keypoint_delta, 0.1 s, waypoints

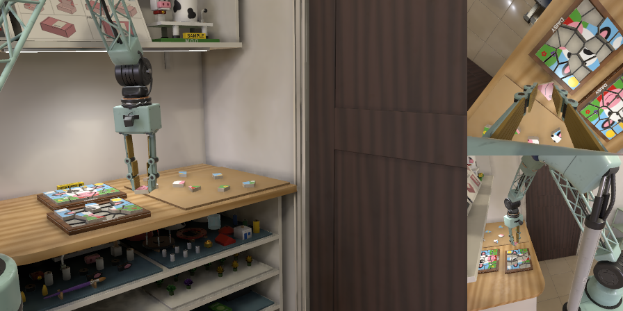R -289 347 1446, 1 100 3, -95 0 30, 42. Base. Camera 425, -1 18 98, 100 3 0

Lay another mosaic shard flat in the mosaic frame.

R471499448485500488511500500 B500500500
